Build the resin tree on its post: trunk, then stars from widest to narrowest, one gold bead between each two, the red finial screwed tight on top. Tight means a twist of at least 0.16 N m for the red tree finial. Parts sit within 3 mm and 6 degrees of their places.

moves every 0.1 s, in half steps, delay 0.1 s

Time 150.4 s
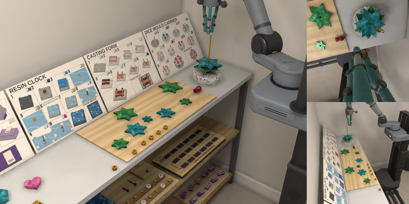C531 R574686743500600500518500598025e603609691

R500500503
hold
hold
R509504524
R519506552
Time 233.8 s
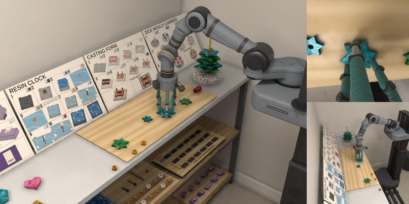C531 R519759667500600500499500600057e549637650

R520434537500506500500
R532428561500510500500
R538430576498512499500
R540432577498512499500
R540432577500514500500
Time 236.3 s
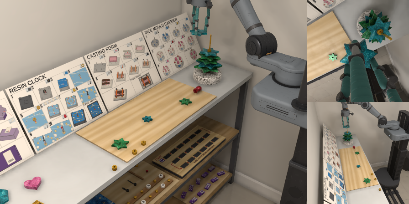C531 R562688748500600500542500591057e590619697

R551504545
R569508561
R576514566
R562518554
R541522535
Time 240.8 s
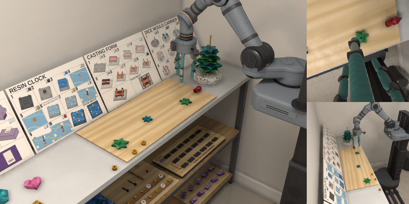C531 R537726685500600500531500595069e571614653

R449520407500496500500
R448520409500496500500
R448520409499494502500
R450520410499494502500e470520443
R451520409
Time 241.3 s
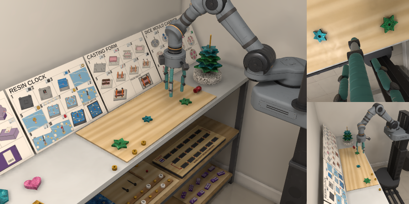C531 R523732661500600500527500596069e562618638

R450520410500496500500
R448520409500494500500
R450520410499494502500
R450520410499496502500
R450520410499496502500
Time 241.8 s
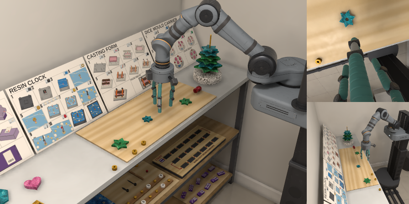C531 R509737636501600500523499597069e553625623

R448520409499494502500
R448520409499494502500
R450520413499496502500
R454518418499496502500
R463514435499496502500
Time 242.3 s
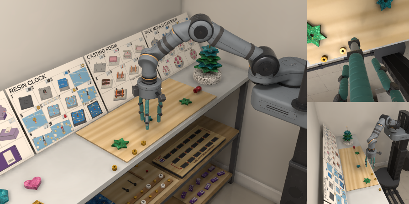C531 R495742612501600500519500598069e544636610

R474510458
R486506482
hold
hold
hold
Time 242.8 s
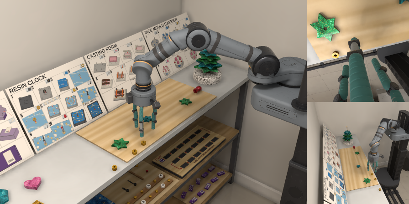C531 R492744606500600500518500598069e543640607

R498520499500498500465
R498542499
R497558500
R497560500
R498550499
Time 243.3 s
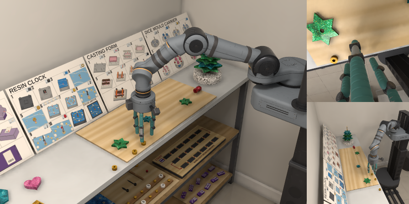C531 R491755606501600500517500598049e540648607

R498536499
R500522500
R502516501
hold
hold
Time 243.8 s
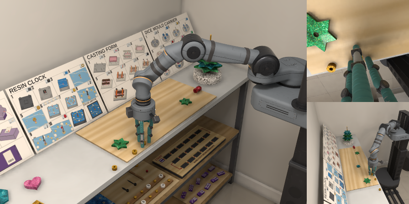C531 R491761606500600500517500599034e539652607

R500500500
hold
R500500500500502500483
hold
R500500500
hold
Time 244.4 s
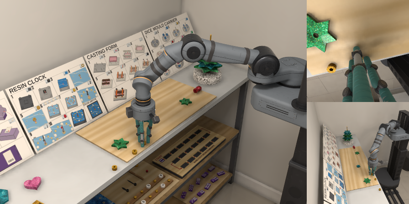C531 R491761606500600500518500598021e539652607

hold
hold
R500496500500498500495
R504478505
R508458516e515462506
R523446542e523446519
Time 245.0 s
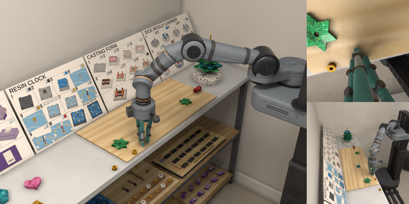C531 R492758607500600500517500599020e540647607

R540448567
R546450582
R548454586
R547456587501502498500
R548458586
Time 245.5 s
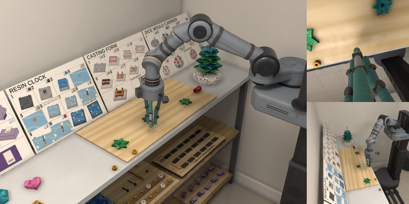C531 R503744626499600500517501598020e549630619

R548458586
R549458589
R547460587
R547460587
R549460589
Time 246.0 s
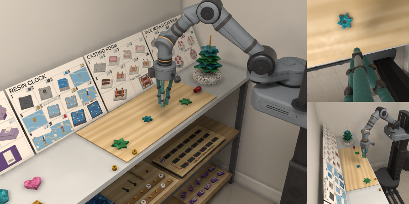C531 R516733649499600500518500598020e559619633

R549460589
R547460587
R547460587e538482543
R548460586e536486542
R548460586e535484543
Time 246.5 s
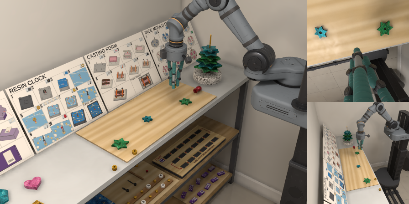C531 R530722673499600500518500598020e570612646

R547462587e531486545
R548462590e531490545
R547462587
R547462587
R547462587
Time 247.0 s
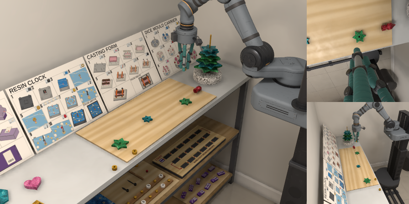C531 R543711697500600500518500598020e579609658

R547464587
R547462587
R549462589
R549462589500498500500
R549464589
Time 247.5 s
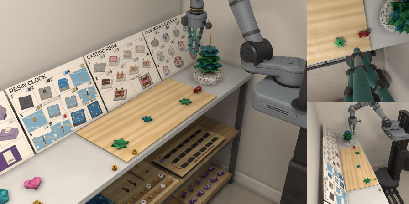C531 R557700720500600500518500598020e587610673

R548464590
R547462587
R546464586
R543468579
R535474563
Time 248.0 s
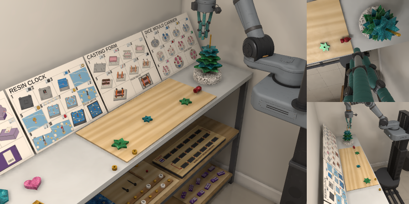C531 R570690743500600500518500598020e594614691

R522482544
R509492522
R501498506
hold
hold
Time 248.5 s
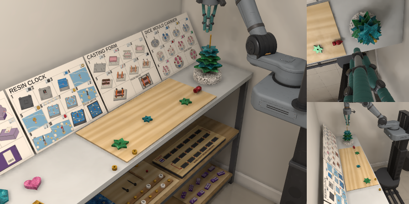C531 R574687751500600500518500598020e597617696

R511502518
R521506538
R529514551
R529518554
R523522542
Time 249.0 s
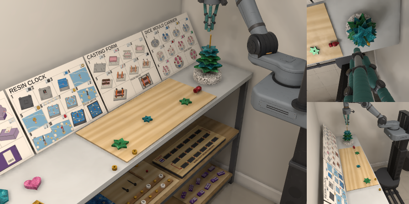C531 R579689759500600499518501598020e600623706

R511524526
R502522511
R500520503
R500522500
R500522500
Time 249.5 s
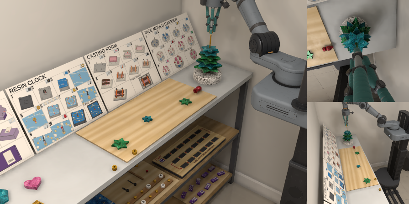C531 R582695764500600500518500598020e601626708

R500526500
R502534501e492512494
R500550500
R498562499
R498560499
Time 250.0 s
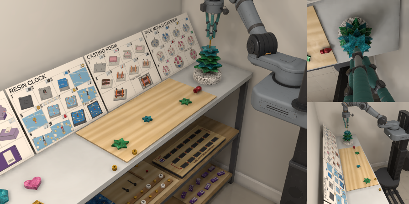C531 R582705764500600499517501598020e599629708

R500546500
R500528500
R500516500
R500508500
hold
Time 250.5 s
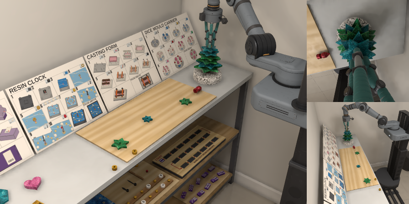C531 R581715764500600500518500598020e598631708

hold
hold
R500498500500500500540
R500494500500500500540
R500492500500500500540
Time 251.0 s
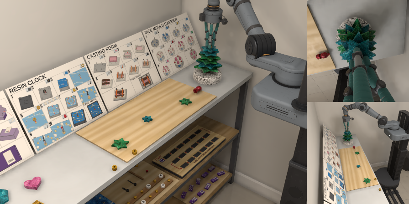C531 R581714764500600500518500598028e598631708

R500490500
R500486500
R500480500
R500472500
R499468494
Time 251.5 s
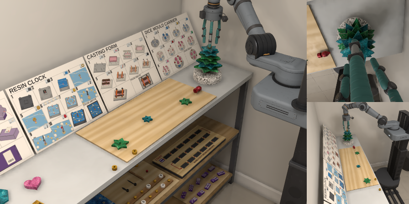C531 R581709764500600500518500598061e598629708

R496470472
R489478444
R470494420500496500500
R452510407500494500500
R442520407500492497500
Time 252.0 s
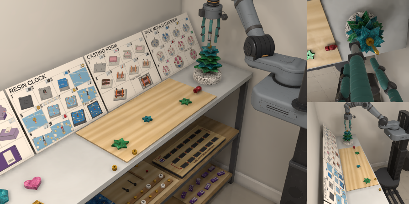C531 R575706749499600501515500599061e594619693

R440524413500490497500
R439526415498490499500
R440524413498490499500e460496440
R437524413498490499500
R437526411500490500500
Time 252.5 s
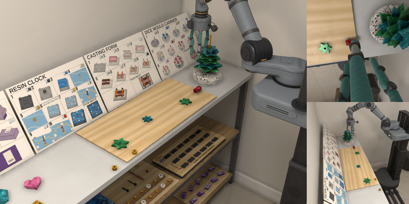C531 R558713725500600500506500600061e583616677

R436526412500490500500
R439524415499492502500
R437524413497490500500
R437524413498490499500
R436524415500490500500
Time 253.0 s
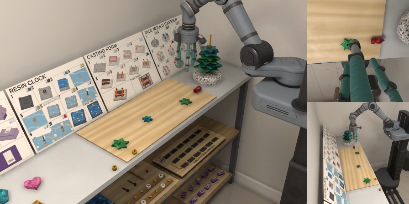C531 R541720702500600500497500600061e573616663

R437526413500490500500
R437526413500490500500
R437524413499490502500
R436524415499490502500
R436526415500490500500
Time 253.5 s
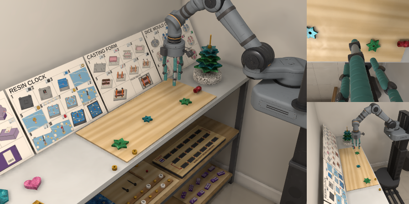C531 R523727679500600500487500599061e563620650

R436526412500490500500e461528446
R436524415500490503500e463530445
R437524413500490503500
R437524413499490502500
R436526415499490502500
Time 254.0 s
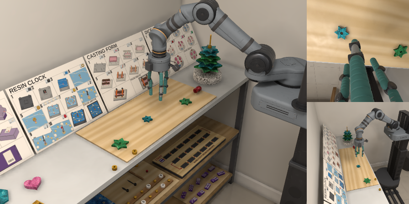C531 R505734655501600500478500598061e551628636

R435526417499490502500
R436526415499490502500
R436526415499490502500
R438526416500490503500
R440524423500490503500
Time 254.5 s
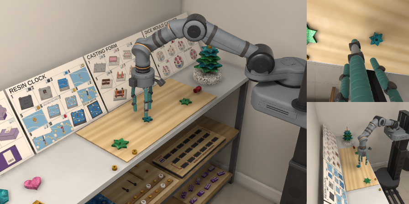C531 R488741632501600500469500595061e541642624

R452518437499492502500
R467512461
R483506482499498502500
hold
hold
